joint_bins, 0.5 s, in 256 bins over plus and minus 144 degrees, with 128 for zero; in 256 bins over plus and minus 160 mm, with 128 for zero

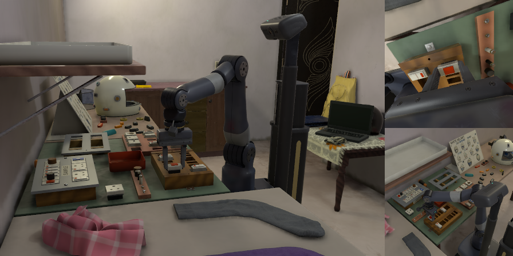R joints -35 17 82 0 81 123, 390 233 51, 0 0 -100, 100 3 0, 47. Torso joints 309. Base. Camera 614 1330 462, -24 -94 -25, -97 25 1

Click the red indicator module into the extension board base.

128 129 130 128 126 128 89 128 128 128 128
